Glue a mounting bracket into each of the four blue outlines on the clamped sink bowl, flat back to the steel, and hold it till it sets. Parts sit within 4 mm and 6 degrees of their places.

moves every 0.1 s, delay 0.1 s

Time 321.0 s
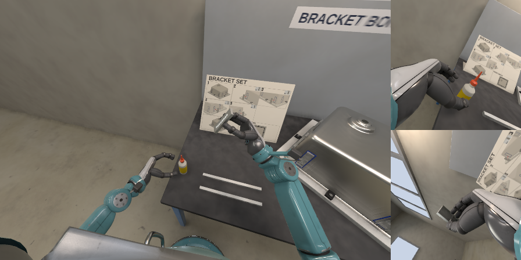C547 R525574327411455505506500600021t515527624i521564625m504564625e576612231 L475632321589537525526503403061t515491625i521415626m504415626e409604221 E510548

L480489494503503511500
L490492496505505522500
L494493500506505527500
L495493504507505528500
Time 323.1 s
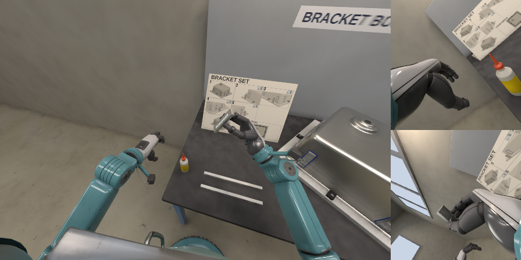C548 R525574327411455505506500600021t515528624i521564625m504564626e576612230 L463621334511592537477539411061t515491625i521415626m504415626e417610234 E510548

B451481545
B449480547
B453482544
B462486535
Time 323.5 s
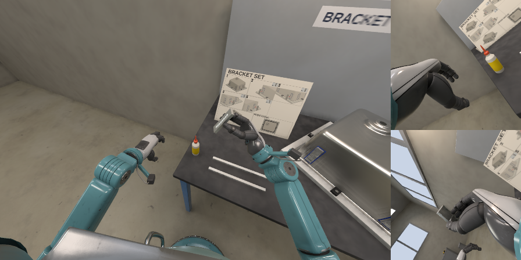C547 R525574328411455505506499600021t515528624i521564625m504564626e576612232 L463621334511592538477540411061t515491625i521415626m504415626e417610236 E510548

B475491524
B490496510
B498495499
B498488491
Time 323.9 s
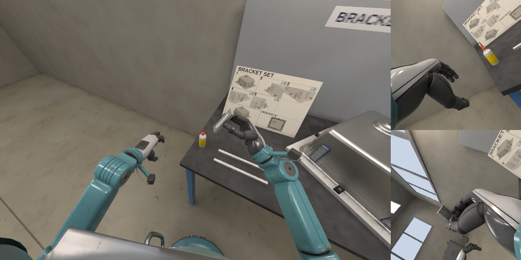C547 R525574327411456505506500600021t515528624i521564625m504564626e577612231 L463621334511592538477539411061t515491625i521415626m504415626e418610235 E510548

B494478485
Rt501513497 B489469479
B486461473
B483453468
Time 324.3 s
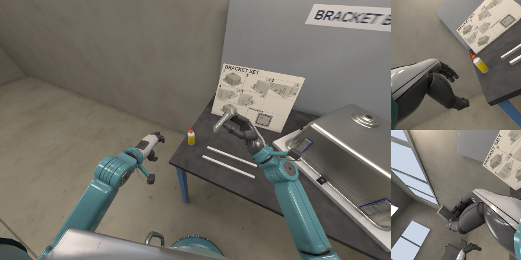C547 R525574327411456505506500600021t515528624i521564625m504564626e577612231 L463621334511592538477539411061t515491625i521415626m504415626e418610235 E510548

B481447465
B480443462
B479440459
B478438458
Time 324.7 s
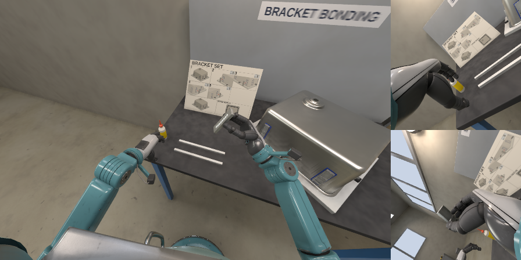C547 R525574327411456505506500600021t515528624i521564625m504564626e577612231 L463621334511592538477539411061t515491625i521415626m504415626e417610235 E510548

B478438458
B478439458
B479441460
B481445463
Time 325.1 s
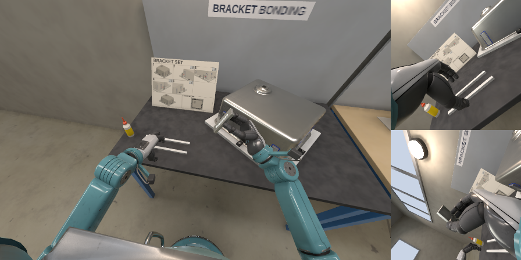C547 R525574327411456505506500600021t515528624i521564625m504564626e576612231 L463621334511592538477539411061t515491625i521415626m504415626e417610235 E510548

B483450466
B485457470
B487464476
B491472482
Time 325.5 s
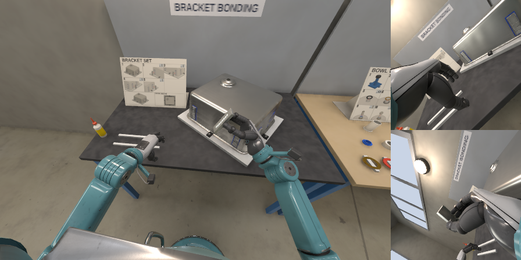C547 R525574327411455505506500600021t515528624i521564625m504564626e576612231 L463621334511592538477539411061t515491625i521415626m504415626e417610235 E510548

B494481487
B497491493
B503496499
B514494501
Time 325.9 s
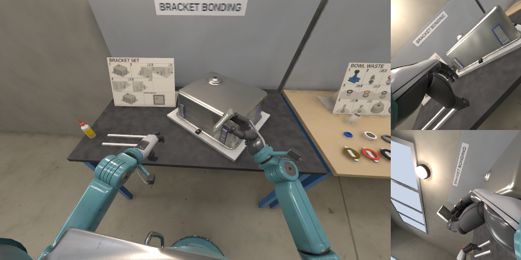C547 R525574328411456505506499600021t515528624i521564625m504564626e577612232 L463621334511592538477540411061t515491625i521415626m504415626e417610236 E510548

B528487501
B539480501
B547476502
B550475502
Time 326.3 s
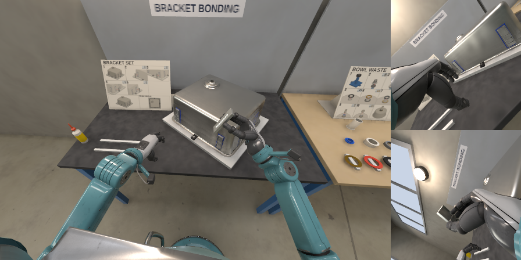C547 R525574327411455505506500600021t515528624i521564625m504564626e576612231 L463621334511592538477539411061t515491625i521415626m504415626e417610235 E510548

B550475501
B545477501
B537481501
Ri500492498 B525488501
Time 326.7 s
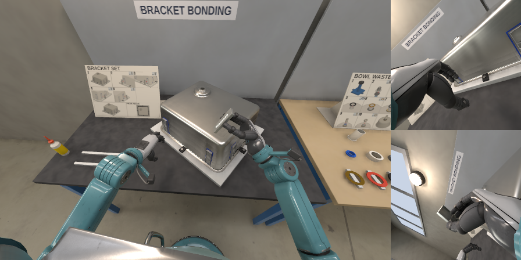C547 R525574327411455505506500600021t515528624i521564625m504564626e576612231 L463621334511592538477539411061t515491625i521415626m504415626e417610235 E510548

B511495501
hold
hold
hold
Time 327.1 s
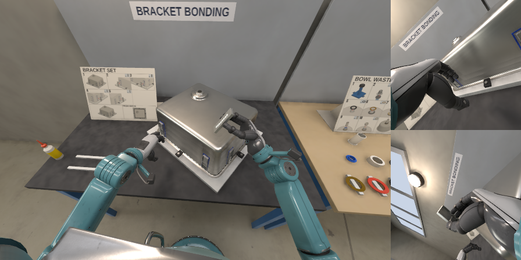C547 R525574327411456505506499600021t515528624i521564625m504564626e577612232 L463621334511592538477539411061t515491625i521415626m504415626e417610236 E510548

hold
hold
hold
R512504498500504497500
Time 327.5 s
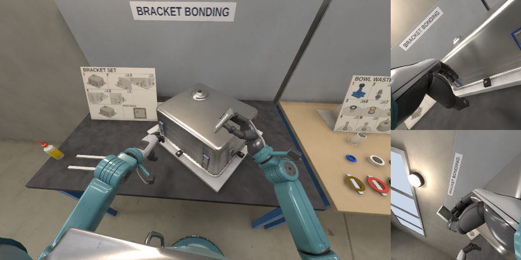C547 R525574327411455505506500600021t515528624i521564625m504564626e576612231 L463621334511592538477539411061t515491625i521415626m504415626e417610235 E510548

R526509497500509493500
R538515497501514489500
R545520498503518486500
R546525502505521485500
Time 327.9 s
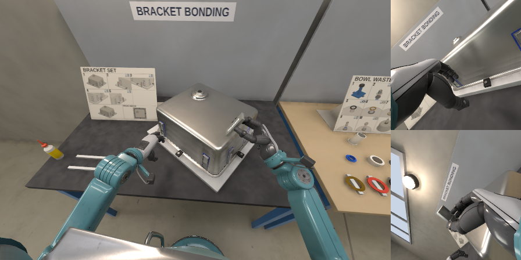C547 R540581327408469522525495597021t515528624i521564625m504564626e582611222 L463621334511592538477539411061t515491625i521415626m504415626e417610235 E510548

R544529506506521486500
R540532510506520488500e478505493
R536535512505519489500e482504499
R532538515504518491500e488503505
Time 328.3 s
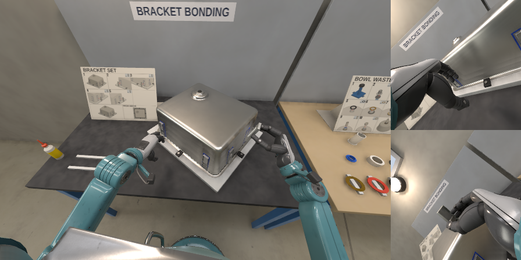C547 R558595332414484548550480584021t515528624i521564625m504564626e575613218 L463621334511592538477539411061t515491625i521415626m504415626e417610235 E510548

R530540518501516493500
R527541520497513495500
R524541521494510496500
R522543522489507498500
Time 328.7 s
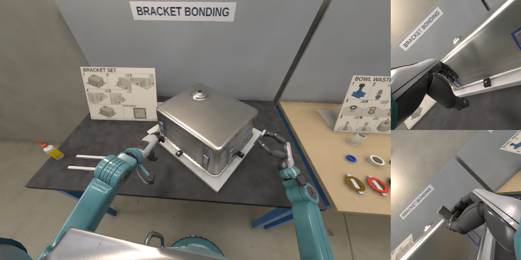C547 R570613340424492564564478574021t515528624i521564625m504564626e570614225 L463621334511592538477539411061t515491625i521415626m504415626e417610235 E510548

R520542522484504500500
R516535518483501501500
R511526513485499502500
R506514507491500501500m500495498
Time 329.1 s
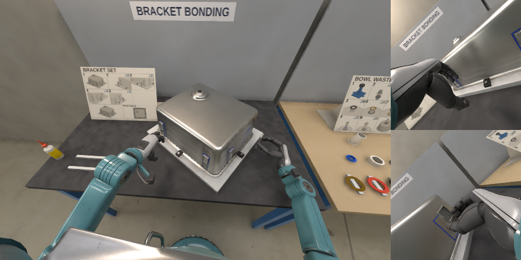C547 R577628348425505566566495575021t515528624i521564625m504564626e578612232 L463621334511592538477539411061t515491625i521415626m504415626e417610235 E510548

hold
hold
hold
hold
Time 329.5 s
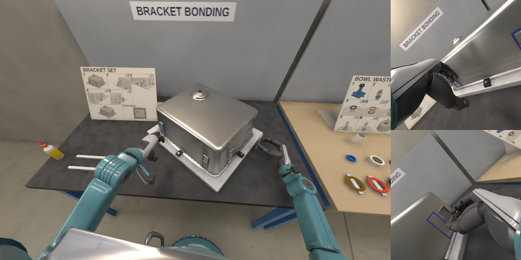C547 R578630349425507566566497575021t515528624i521564625m504564626e579611232 L463621334511592538477539411061t515491625i521415626m504415626e417610235 E510548

hold
R500500499
hold
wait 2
R494501505
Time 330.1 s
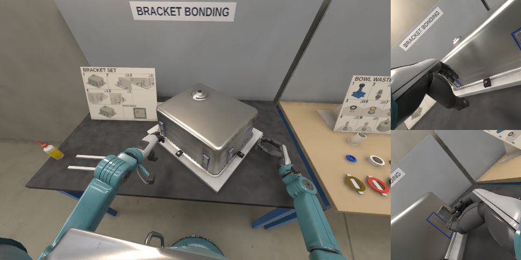C547 R578630349425507566566497575021t515528624i521564625m504564626e579612232 L463621334511592538477539411061t515491625i521415626m504415626e417610235 E510548

R488501509500500501500
R485501512
R486502512e496499510
R487502511e496499510
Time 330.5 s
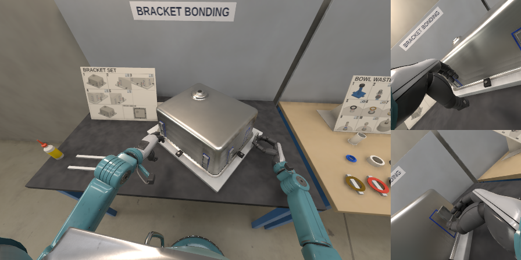C547 R572630353425506566566498575021t515528624i521564625m504564626e576611236 L463621334511592538477539411061t515491625i521415626m504415626e417610235 E510548

R489501510499500500500e494499509
R491500508e494499507
R493500505e496499505
R497501503e498500503
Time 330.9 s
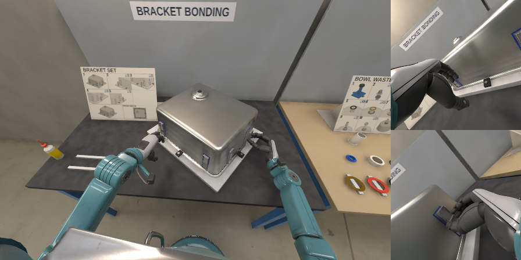C547 R568631357425507566566499575021t515528624i521564625m504564626e574611239 L463621334511592538477539411061t515491625i521415626m504415626e417610235 E510548

Re500500501
R500500500
hold
hold
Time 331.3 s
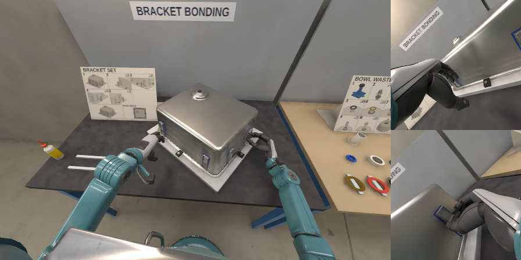C547 R568631357425507566566499575021t515528624i521564625m504564626e574611240 L463621334511592538477539411061t515491625i521415626m504415626e417610235 E510548

R498500501
R497500503501501501500
R497500503
R497500502
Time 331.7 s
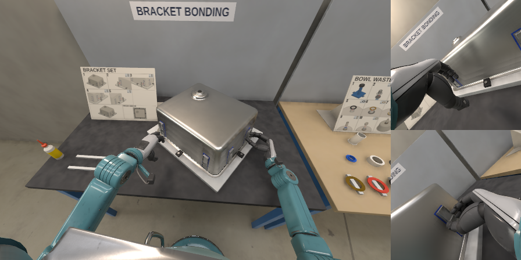C547 R567631358426505567567498575021t515528624i521564625m504564626e572611241 L463621334511592538477539411061t515491625i521415626m504415626e417610235 E510548

R498500502
R498500502
R498500502499500499500
R498500502498500498500
